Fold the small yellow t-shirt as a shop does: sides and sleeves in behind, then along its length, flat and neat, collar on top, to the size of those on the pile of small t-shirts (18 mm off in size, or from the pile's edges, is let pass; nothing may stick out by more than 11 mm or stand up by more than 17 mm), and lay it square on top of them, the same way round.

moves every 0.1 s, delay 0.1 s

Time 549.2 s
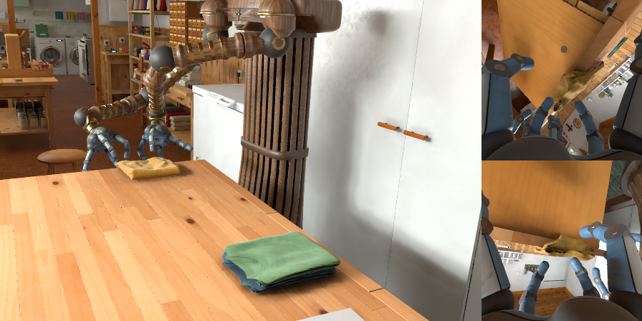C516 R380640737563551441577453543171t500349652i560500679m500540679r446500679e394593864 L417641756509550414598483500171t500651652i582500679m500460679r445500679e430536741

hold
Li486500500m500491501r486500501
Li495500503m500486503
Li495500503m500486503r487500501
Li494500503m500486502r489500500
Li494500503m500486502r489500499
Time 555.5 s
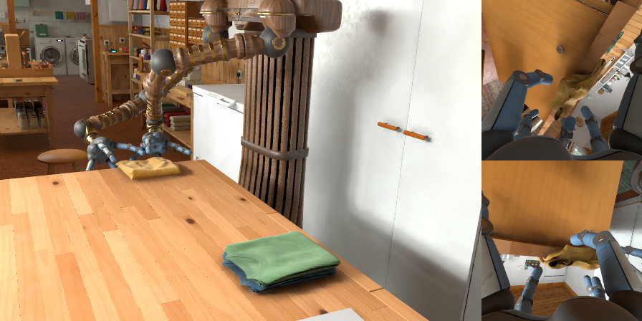C516 R383648727566544439575453546196t500349652i537500679m500620673r421500679e396595854 L418646745513546412597474501195t500651652i537500679m500379673r421500679e431539737

R509500486 L507503487
R508500487 L507501487
R507500489 L506500489
R505500492 L505500493
R503499495 L504500496
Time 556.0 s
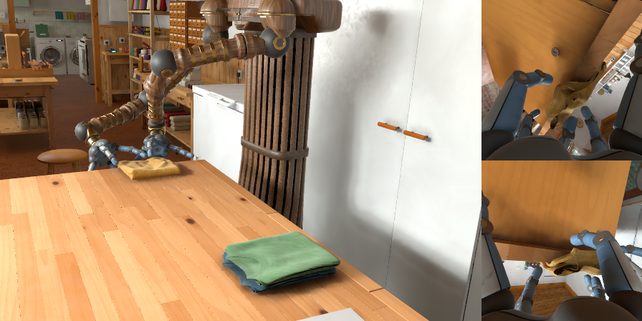C516 R387648720565545439575453546196t500349652i537500679m500620673r421500679e396595849 L421647738513546412597474501195t500651652i537500679m500379673r421500679e432539732

R502499498 Le499498502
Re497497498
hold
L501500499
hold
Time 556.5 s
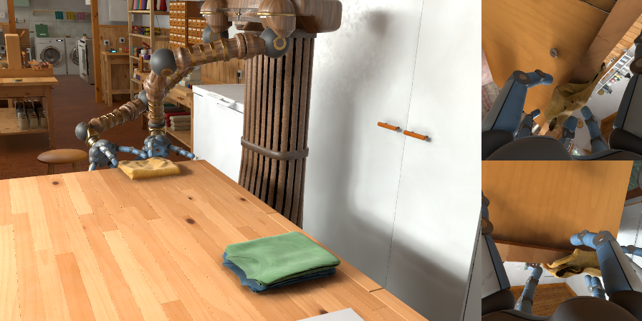C516 R387648720565545439575453546196t500349652i537500679m500620673r421500679e396594849 L421647738513545412597474501195t500651652i537500679m500379673r421500679e431538733

hold
R503500499
L502500499
hold
hold
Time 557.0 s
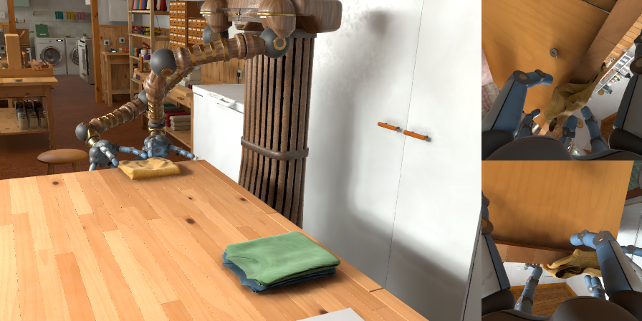C516 R387648719565545439575453546196t500349652i537500679m500620673r421500679e396595849 L421647738513545412597474501195t500651652i537500679m500379673r421500679e432538732

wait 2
L502500498
L503500496
L504499494
L505499492
L506499491
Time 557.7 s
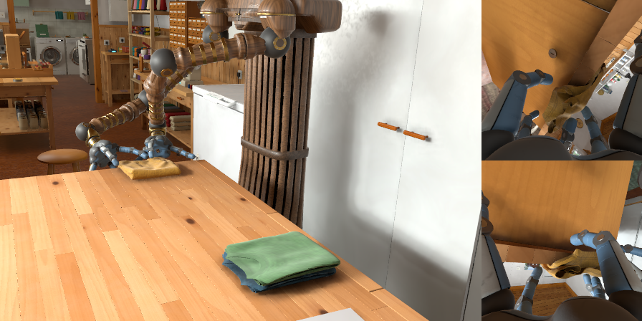C516 R387648719565545439575453546196t500349652i537500679m500620673r421500679e396595849 L422647736513545412597474501195t500651652i537500679m500379673r421500679e432538730

L506499491
L506499491
L505498492
L504498493
L504498494
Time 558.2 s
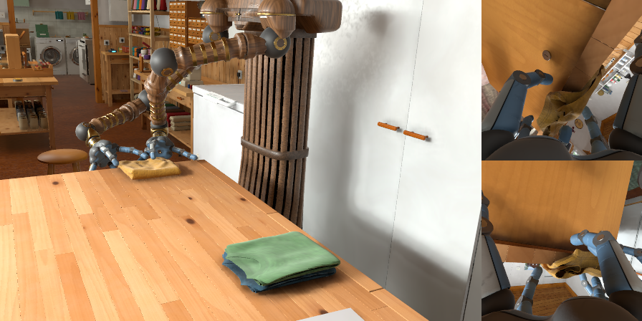C516 R387648719565545439575453546196t500349652i537500679m500620673r421500679e396595849 L424647731513546412597474501195t500651652i537500679m500379673r421500679e433537726

L504498494
L503497495
L502497496
L502495497
L502493498e499494500
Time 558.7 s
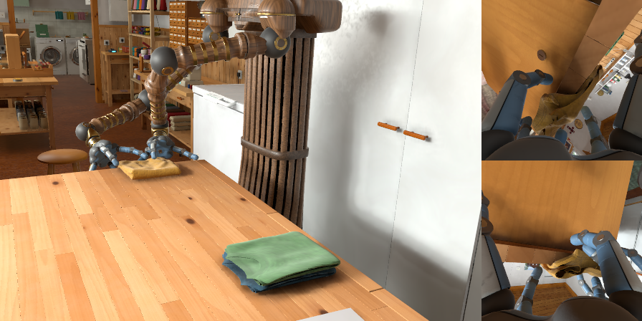C516 R387648719565545439575453546196t500349652i537500679m500620673r421500679e396595849 L425645729513546412597474501195t500651652i537500679m500379673r421500679e433535723

L501494499
L501495499
L500496501
L499498503
L499499505
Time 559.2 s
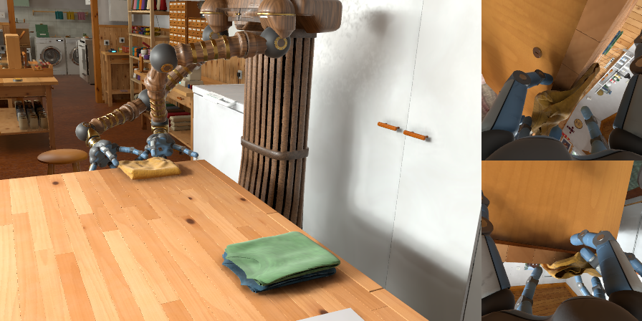C516 R387648719565545439575453546196t500349652i537500679m500620673r421500679e396595849 L425643729513546412597474501195t500651652i537500679m500379673r421500679e433533724

L498499507
L498498507
L499498506
L499498505
L499497504
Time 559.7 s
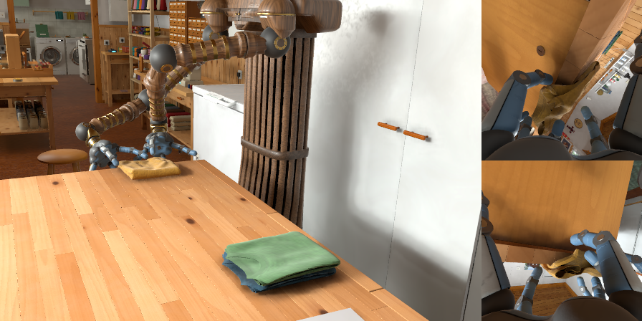C516 R387648719565545439575453546196t500349652i537500679m500620673r421500679e396595849 L424642732513545412597474501195t500651652i537500679m500379673r421500679e432534726

L500496504
L500496504
L500496503
L500495503
L500495504
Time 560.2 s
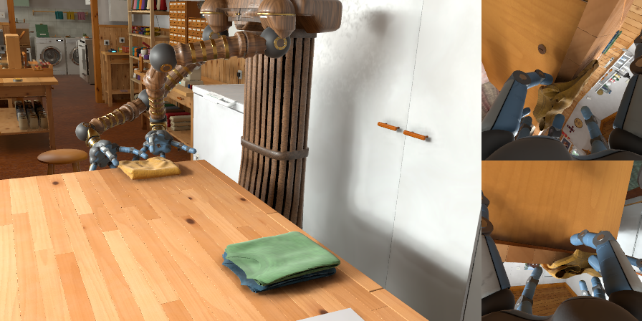C516 R387648719565545439575453546196t500349652i537500679m500620673r421500679e396595849 L423640734513545412597474501195t500651652i537500679m500379673r421500679e432533727

L500495504
L500495503e498495505
L500495503e498494505
L501495503e499497502
L502495502e500498499
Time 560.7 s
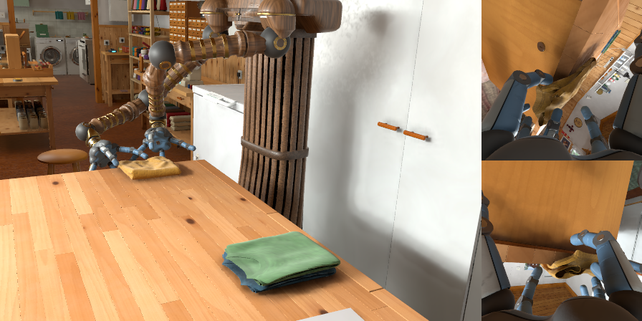C516 R387648719565544439575453546196t500349652i537500679m500620673r421500679e396595849 L422637736513545412597474501195t500651652i537500679m500379673r421500679e431530729

L502494500e500498499
L501494500e500498499
L501495500
L502495501
L502495500
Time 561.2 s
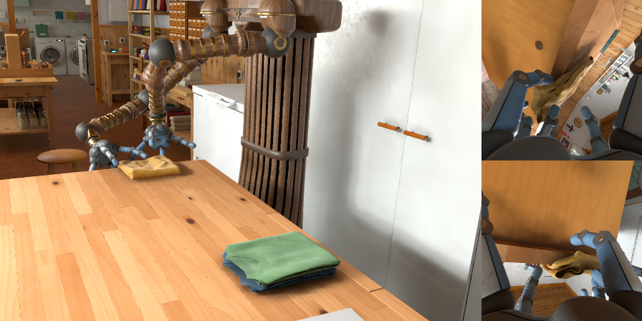C516 R387648719565545439575453546196t500349652i537500679m500620673r421500679e396595849 L422635737513546412597474501195t500651652i537500679m500379673r421500679e431529728

L502497500
L502498500
hold
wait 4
L502500499
L503501498
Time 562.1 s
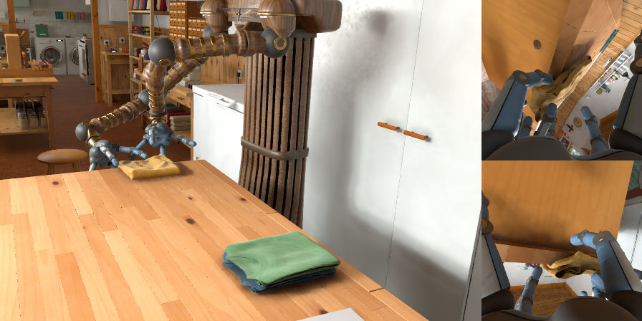C516 R387648719565545439575453546196t500349652i537500679m500620673r421500679e396595849 L423634737513545412597474501195t500651652i537500679m500379673r421500679e431528727

L503502498
L504503498
hold
L503502499
L502501499
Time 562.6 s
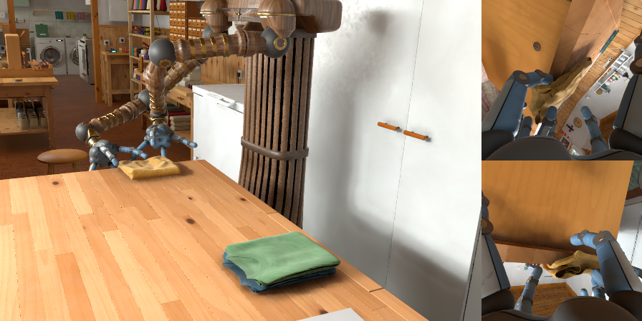C516 R387648719565545439575453546196t500349652i537500679m500620673r421500679e396595849 L424635736513545412597474501195t500651652i537500679m500379673r421500679e431529727

hold
hold
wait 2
Li494500501r514500500
hold
Li494500501r513500500
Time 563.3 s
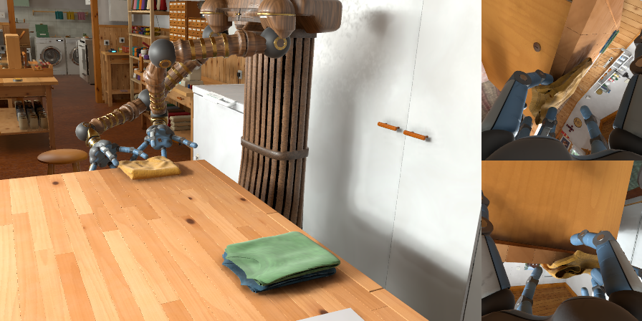C516 R387648719565545439575453546196t500349652i537500679m500620673r421500679e396595849 L424635736513545412597474501195t500651652i533500680m500379673r432500679e431529727

Li494500500r511500500
Li494500500r510500500
Li494500500r510500500
Li494500500r510500500
Li494500500r510500500
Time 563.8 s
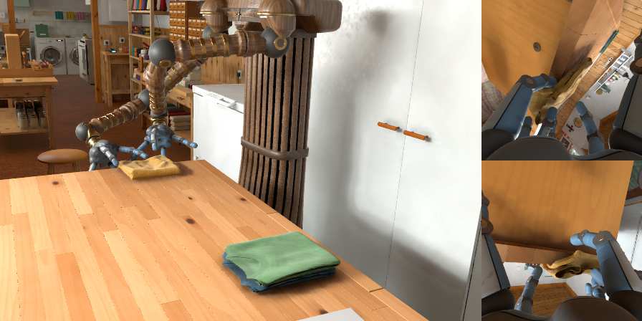C516 R387648719565545439575453546196t500349652i537500679m500620673r421500679e396595849 L424635736513545412597474501195t500651652i526500681m500379673r445500679e431529727

Li494500500r508500500
Li493500499
Li492500498
hold
hold
